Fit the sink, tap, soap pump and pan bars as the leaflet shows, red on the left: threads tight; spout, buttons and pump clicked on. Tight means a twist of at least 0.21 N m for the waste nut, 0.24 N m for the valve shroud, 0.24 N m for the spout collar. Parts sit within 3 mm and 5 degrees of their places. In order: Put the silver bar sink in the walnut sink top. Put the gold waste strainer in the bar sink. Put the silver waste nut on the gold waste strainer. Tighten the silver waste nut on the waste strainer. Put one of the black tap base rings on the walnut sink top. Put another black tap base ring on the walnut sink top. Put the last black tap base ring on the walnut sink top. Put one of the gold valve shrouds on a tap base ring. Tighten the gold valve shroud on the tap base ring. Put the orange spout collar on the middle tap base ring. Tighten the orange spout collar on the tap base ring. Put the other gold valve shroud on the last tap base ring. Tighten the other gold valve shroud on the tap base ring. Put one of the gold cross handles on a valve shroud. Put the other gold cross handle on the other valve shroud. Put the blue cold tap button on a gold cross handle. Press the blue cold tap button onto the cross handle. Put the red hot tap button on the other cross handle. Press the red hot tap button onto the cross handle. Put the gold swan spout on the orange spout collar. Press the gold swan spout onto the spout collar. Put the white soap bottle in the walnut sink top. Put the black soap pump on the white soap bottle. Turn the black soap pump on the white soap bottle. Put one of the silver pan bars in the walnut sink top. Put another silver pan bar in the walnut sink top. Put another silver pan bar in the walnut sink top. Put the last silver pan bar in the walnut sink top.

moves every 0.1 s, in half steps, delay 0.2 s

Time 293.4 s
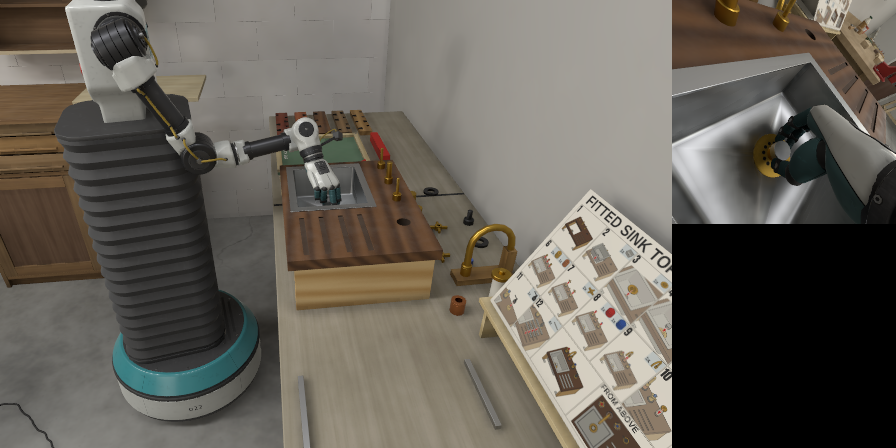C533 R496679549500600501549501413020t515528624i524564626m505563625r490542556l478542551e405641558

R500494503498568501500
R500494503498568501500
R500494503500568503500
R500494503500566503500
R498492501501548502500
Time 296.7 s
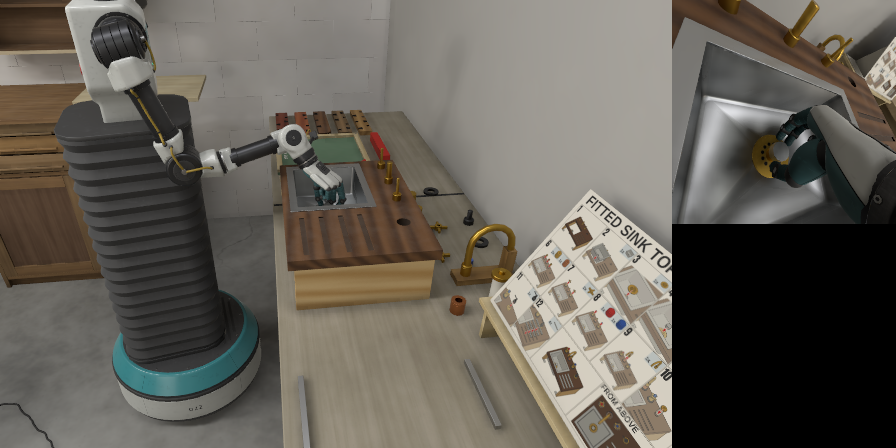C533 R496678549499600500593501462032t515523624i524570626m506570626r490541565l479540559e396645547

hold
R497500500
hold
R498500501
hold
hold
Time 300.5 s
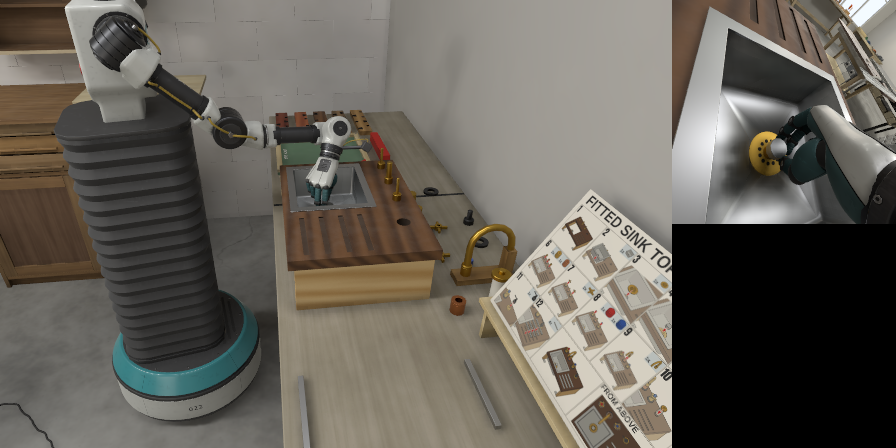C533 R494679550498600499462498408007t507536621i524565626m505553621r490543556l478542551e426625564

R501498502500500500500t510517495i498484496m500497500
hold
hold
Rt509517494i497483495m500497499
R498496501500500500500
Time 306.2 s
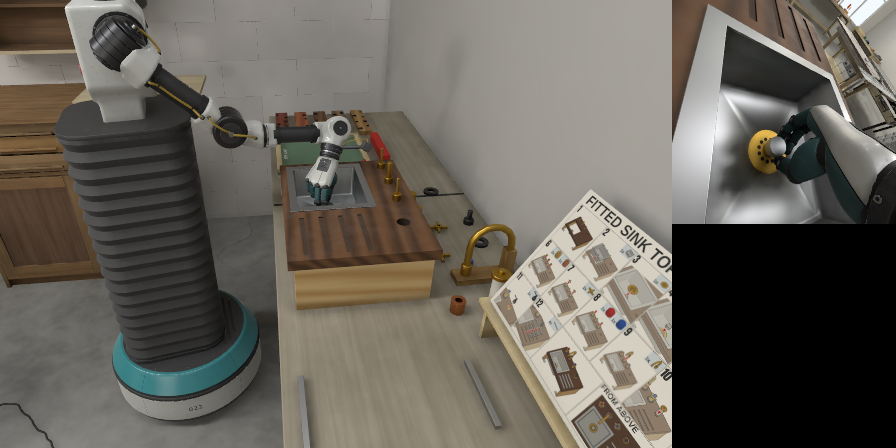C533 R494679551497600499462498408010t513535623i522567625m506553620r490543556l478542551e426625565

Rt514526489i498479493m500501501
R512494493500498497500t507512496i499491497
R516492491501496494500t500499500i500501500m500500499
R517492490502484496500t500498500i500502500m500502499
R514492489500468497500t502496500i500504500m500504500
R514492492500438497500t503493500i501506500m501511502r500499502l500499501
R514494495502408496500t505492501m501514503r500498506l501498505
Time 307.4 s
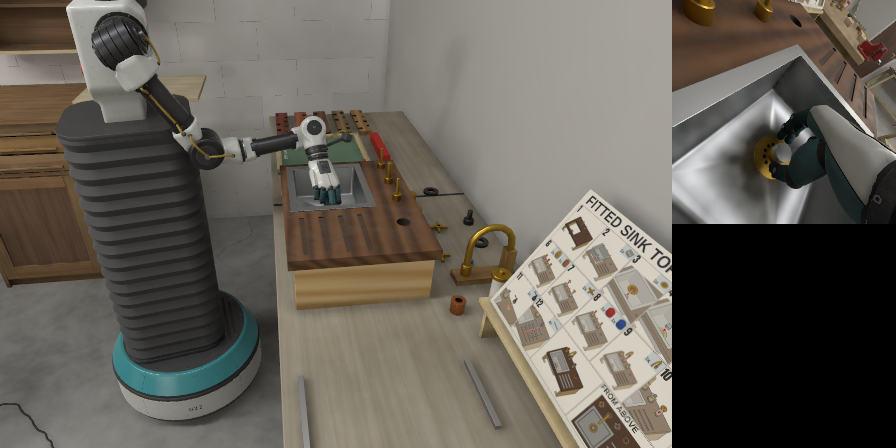C533 R497679549499600500545501411035t516522624i523571625m507574625r490540562l478539556e408639560

R500498503l500500501
Rl500500501
Rl500500501
Rt500501500i500498500m500498500
R498496501500502500500t500509500i500495500m500495500
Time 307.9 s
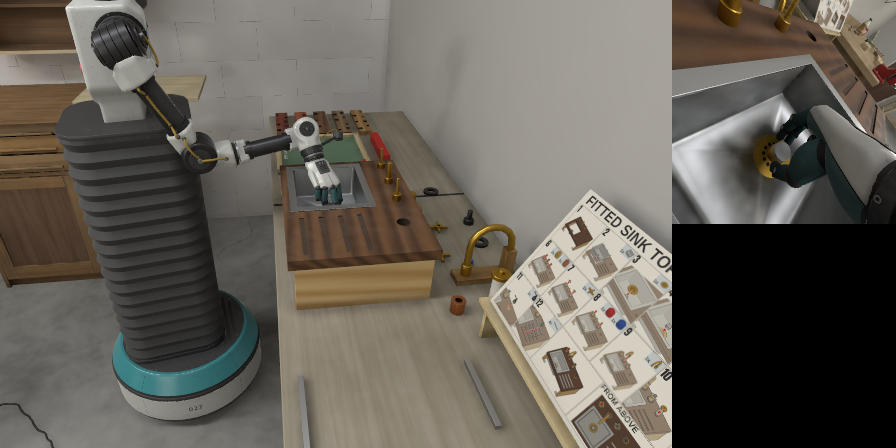C533 R496679550499600500554500416031t515524624i524570625m507570625r490540566l479539559e404641558

R497496502500504500500
R497496502500504500500t500499500i500495500m500495500
Ri500498500m499500500
R500498500500502500500t501511497i499495499m499495498r500500499
R498498501500504500500t502526492i498490496m499489495r500500497l501501498
R497496502500506500500t504536486i498484494m499484493
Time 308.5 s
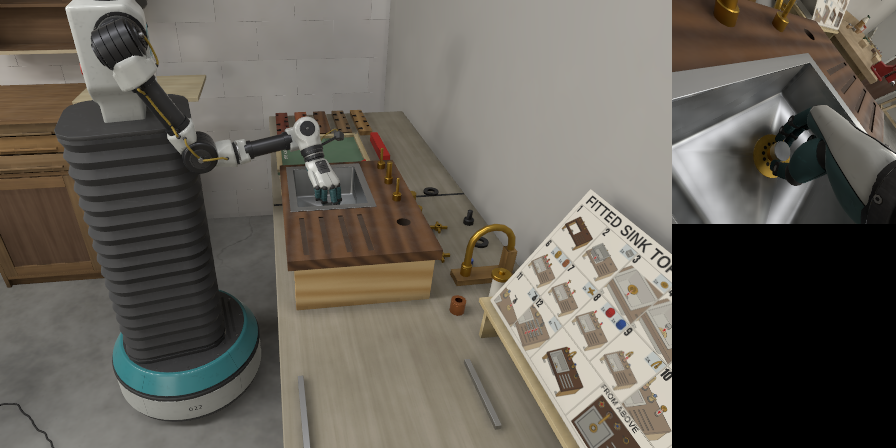C533 R496679550499600500552500415026t515525625i524565626m507566626r490540566l479539559e404641558

R498496501499508498500t504535485i498484494r500500497l501501497
R497494500499512498500t504534486r500500497
R499494498500516500500l500500498
R499494498500520500500r500500497l500500498
R499494498500520500500
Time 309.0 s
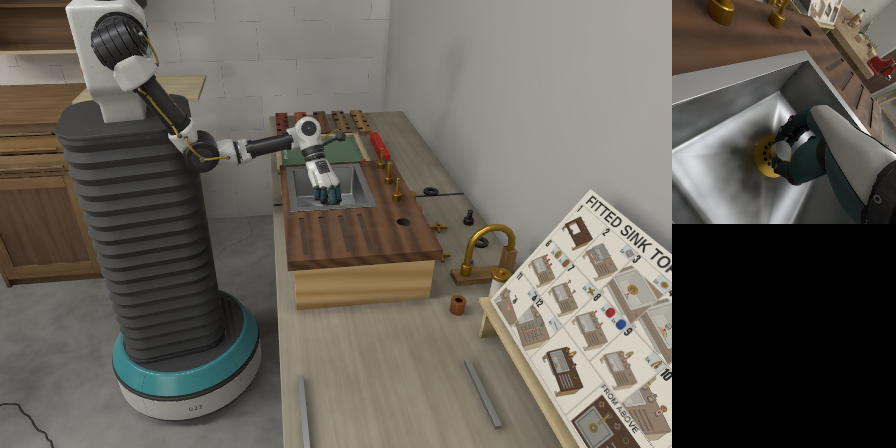C533 R496679550500600500547500412020t514529624i524564625m505564625r490540562l479540556e405640559

R497494500499520498500r500501497l500501498
R497494500500522500500
R497494500500522500500t508534486r500501498l500501498
R497494500500522500500
R496494498498522501500
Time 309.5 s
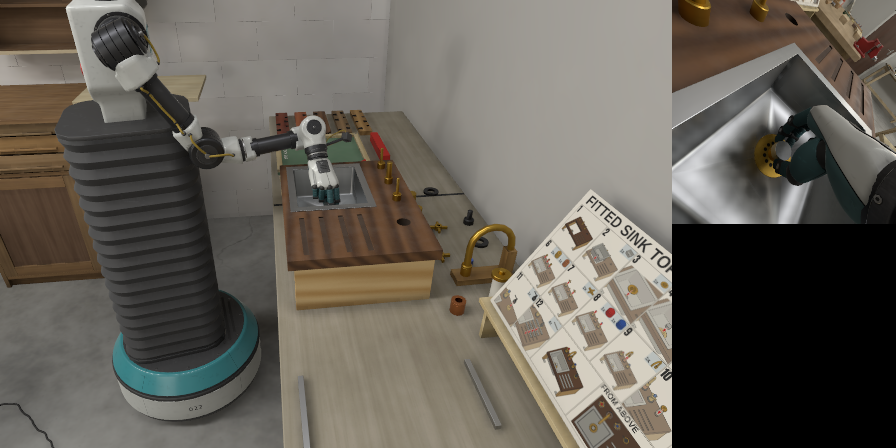C533 R496679550500600500532500405020t512529624i525563625m505565625r490541558l478541553e409638561

R496494498498522501500t510534486m501484493r500501499l500501499
R496494498500518500500
R496494498500512500500t512534486
R497494500500510500500r499501499
R497494500500508500500t513534485i496485494
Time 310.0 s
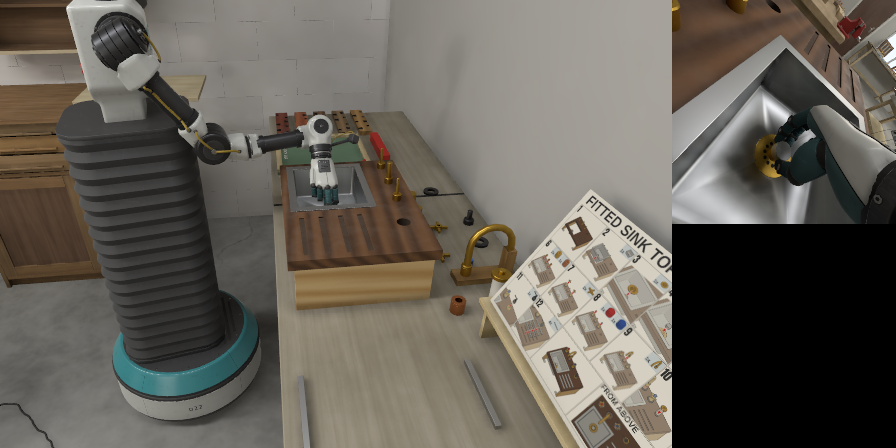C533 R497679550499600500516500401020t510529624i525563625m507565625r490542557l478542551e413636562

R497494500500508500500
R497494500500508500500t515534485
R498496501500498500500
hold
Rt516535485i496484494
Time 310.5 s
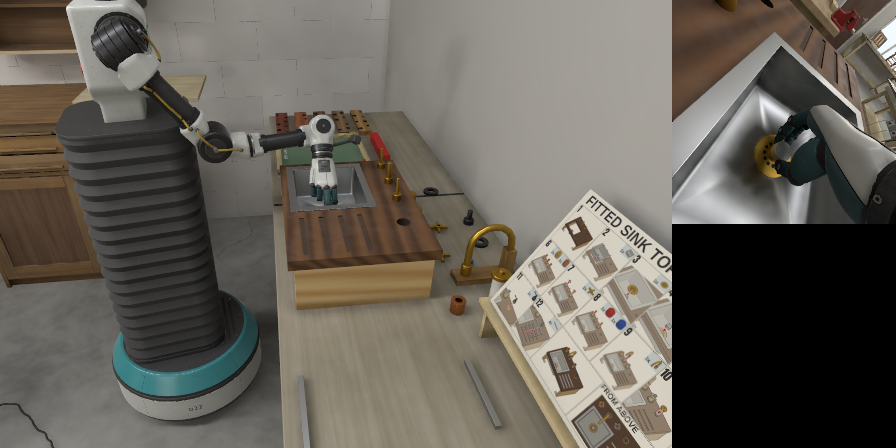C533 R497679550499600500510500401020t509529624i525563625m507565625r489543556l478542551e414635562

R498496501
hold
Rt511526491i498488496m498488495
Rt503508498i500496499m499497499
R500492503t500499500i501501500m500501500
R500486503t500497500i500503500m501504500
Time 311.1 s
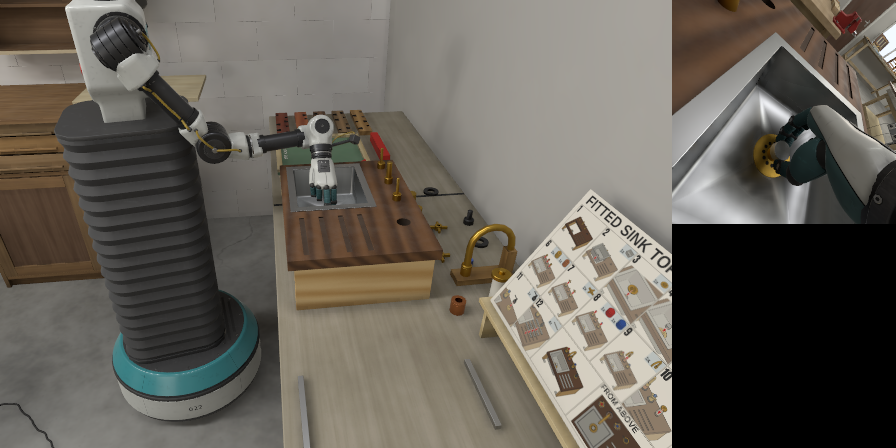C533 R496679550499600500513500401021t511528624i523565625m507565625r489543556l478542551e414635562

R500476503t501494500i500505500m501505500r500500501
R498462501t503494500i500507500m500506500r500498503l500500503
R499446496500498500500t503497500i500503500m499503500r500498506l501498505
R509420478500492500500t503500500m499500500r500499504l501497506
R520402460500484500500l501498504
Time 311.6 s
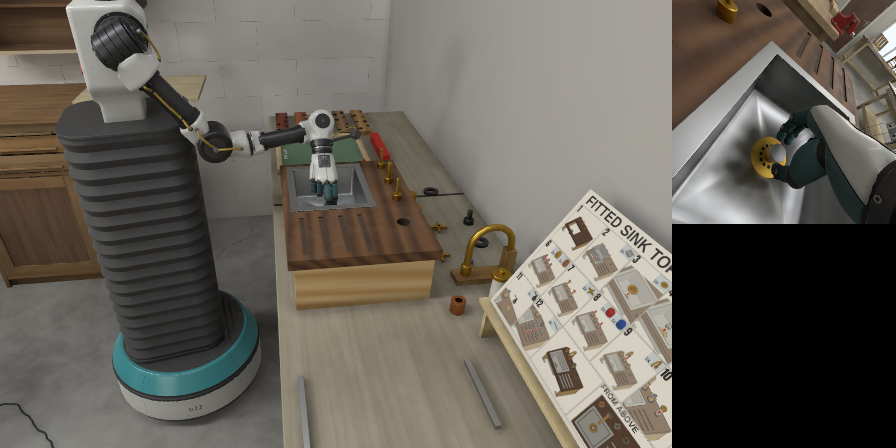C533 R497675550499600500512500401033t512522624i524570625m508571625r490542557l478542552e414635562

R533396440500474500500t501501500r500500502l500500502
R540402424500468500500l500500502
R546406415500464500500r500500502
R548408414500462500500r500500502
R548408414500462500500r500500502l501500501
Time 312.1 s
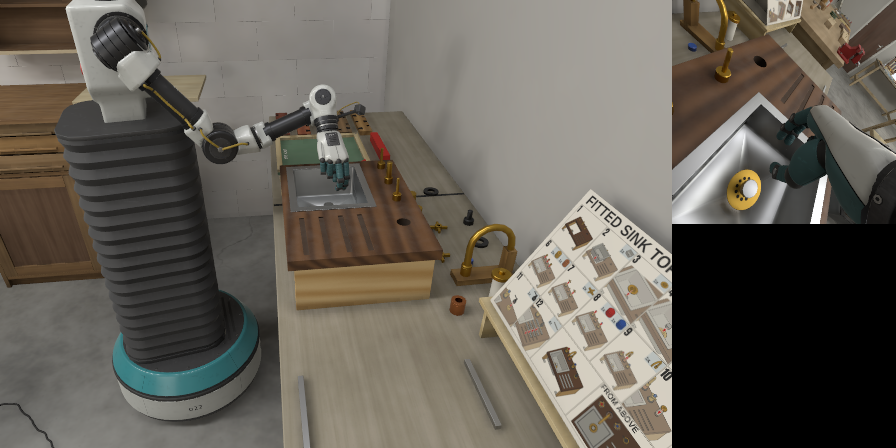C533 R504652536499600500531500405034t515522624i524571625m507571625r490541563l478539558e421632554

R548406414499462498500r500500502
R546406415500462497500
R546408415500462497500
R544410416499464498500
R540418424500468500500
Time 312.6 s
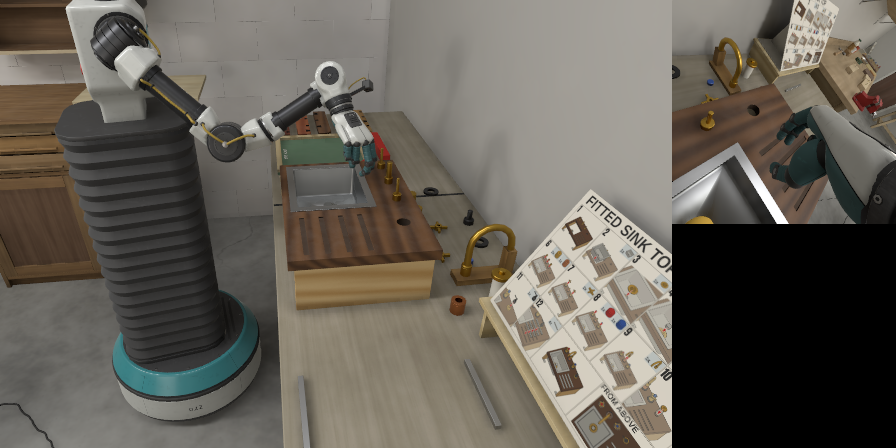C533 R517630515500600500560500420034t515522624i524571625m507571625r490541566l479539560e431623535

R529438443500476500500
R519456463499484498500
R508476484499490498500
hold
hold
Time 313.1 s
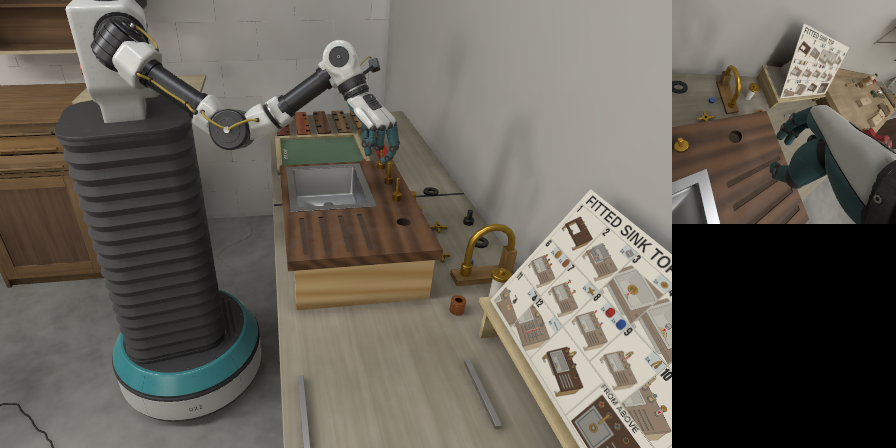C533 R525615500499600500576500435034t515522624i524571625m507571625r490541566l479539560e438609522

R496496501
hold
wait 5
B499498503
B498494508
R496496501 B497489513
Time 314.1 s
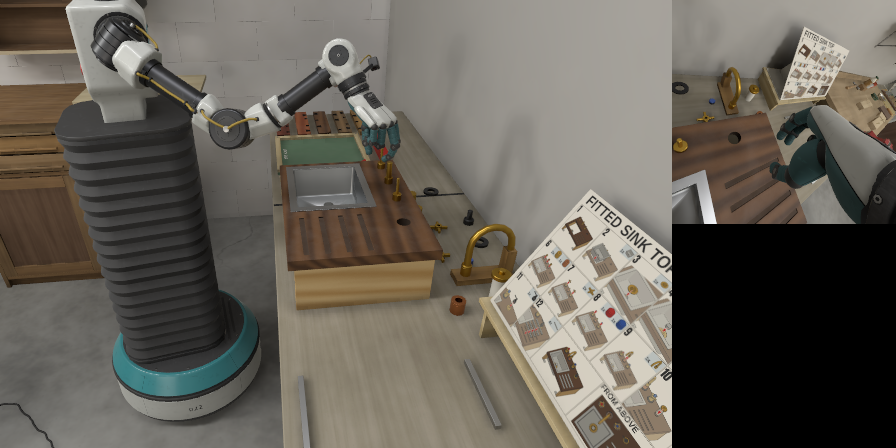C533 R525615500500600500577500436034t515522624i524571625m507571625r490541566l479539560e439609521

B495485518
B494481524
R497496500 B493477529
B492474533
B491470537
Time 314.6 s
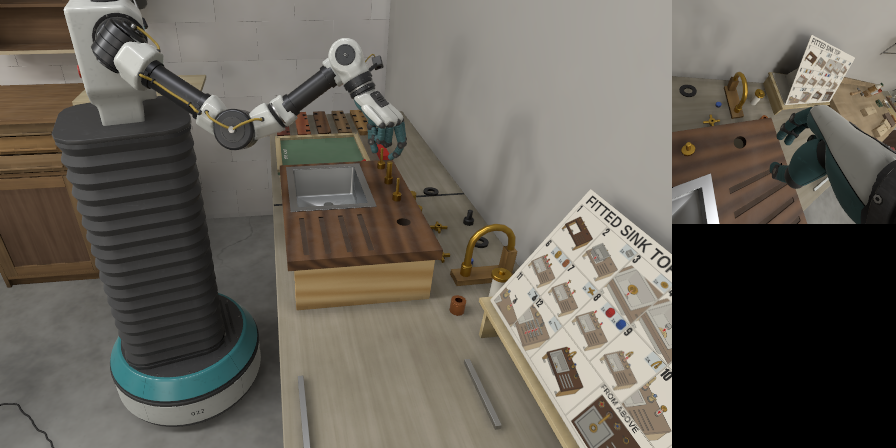C533 R529615502500600500579500439034t515522624i524571625m507571625r490541566l479539560e442609519

B491467541
B490465544
B489462548
B488459551
B488458552
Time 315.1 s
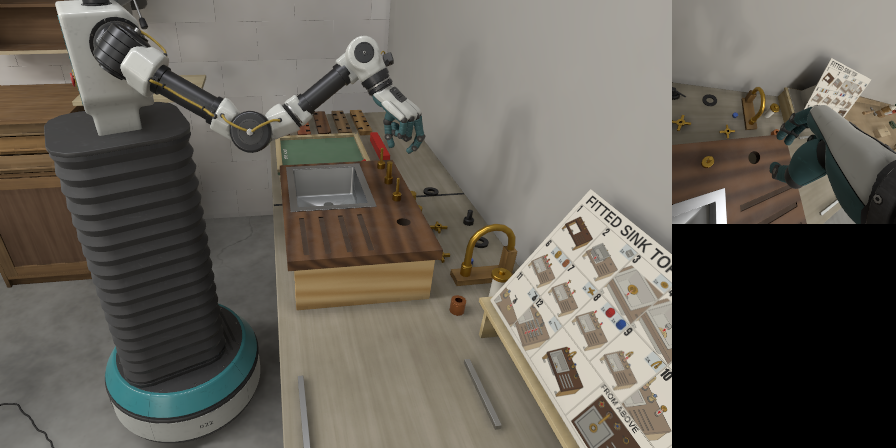C533 R541614512500600500588500452034t515522624i524571625m507571625r490541566l479539560e452609516

B488457554
B488456555
B488455556
B487455556
B487456555
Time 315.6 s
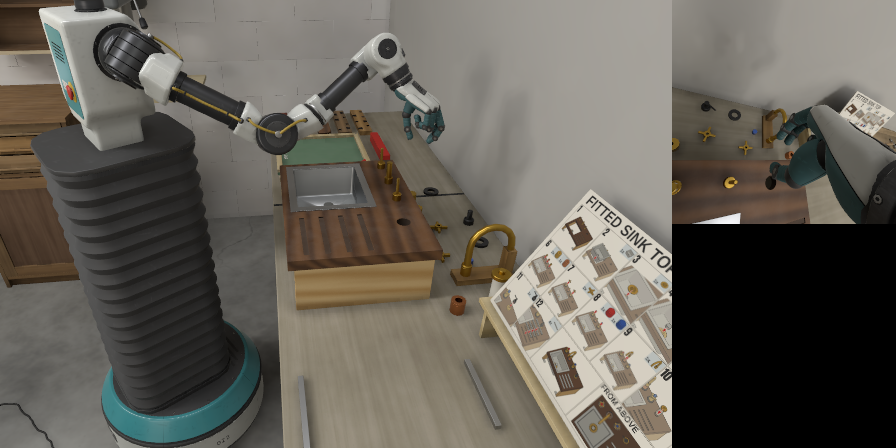C533 R555614526500600500595500470034t515522624i524571625m507571625r490541566l479539560e466609513

B488456555
B488457554
B488459552
B489461549
B490463546
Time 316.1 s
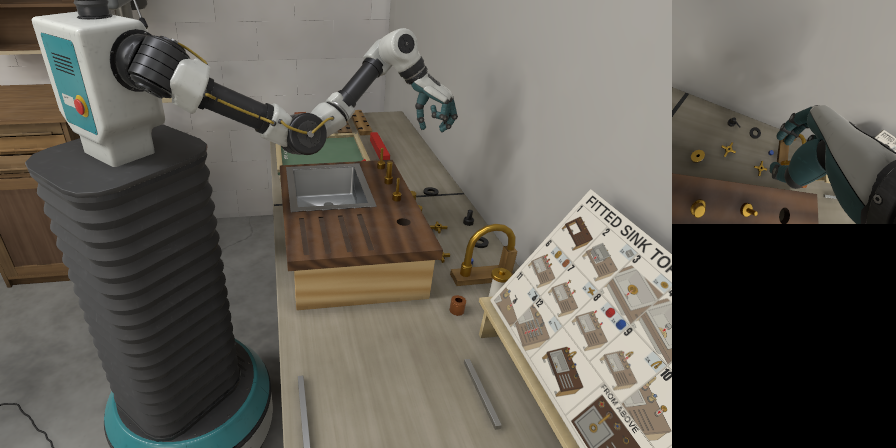C533 R565614544500600500600500491034t515522624i524571625m507571625r490541566l479539560e481609513

B490465543
B490468540
B491472536
B493476531
B494479526
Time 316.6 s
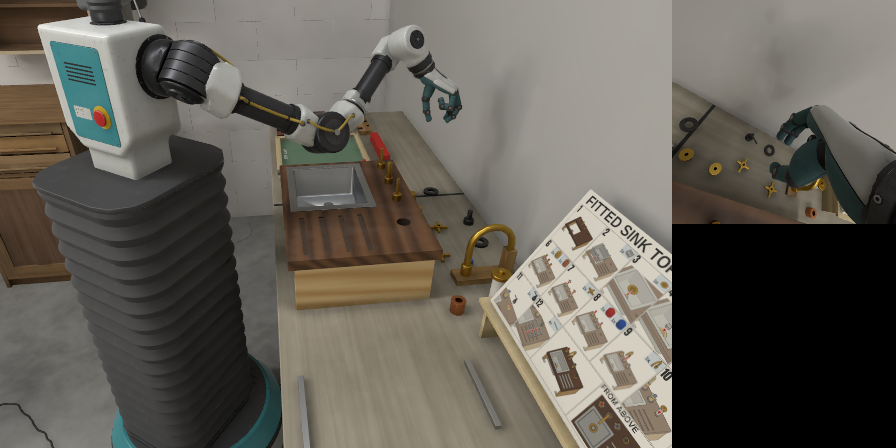C533 R571614561500600500600500508034t515522624i524571625m507571625r490541566l479539560e494609515

B495483522
B496487517
B497491511
B498495506
hold
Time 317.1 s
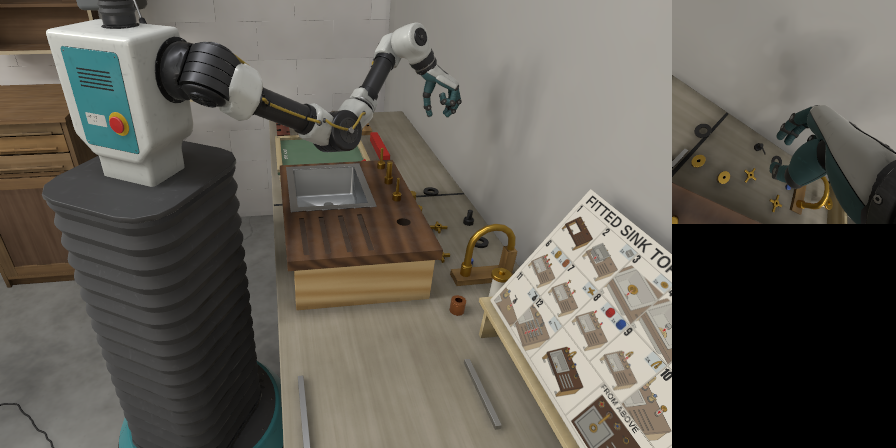C533 R573615570500600500599500517034t515522624i524571625m507571625r490541566l479539560e500609518

hold
hold
hold
hold
hold
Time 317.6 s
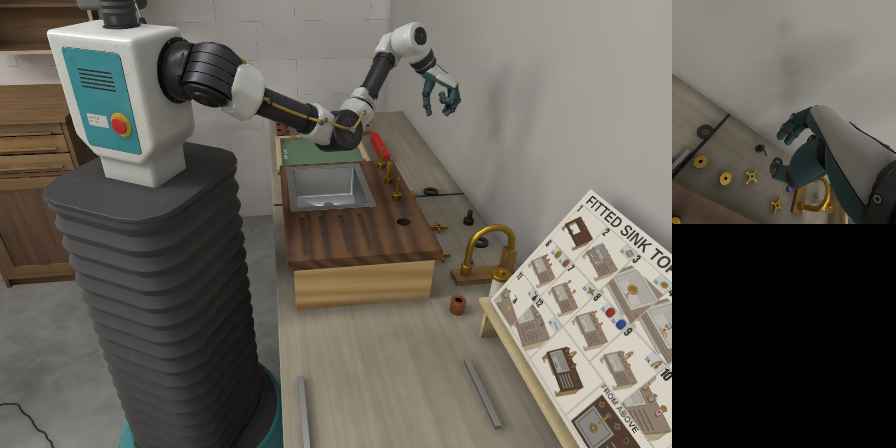C533 R572614571500600500598500518034t515522624i524571625m507571625r490541566l479539560e501609518

R496504498e502506499
R494516499e502520499
R496534501e502536499
R497546500e503546498
R497552500e502552496
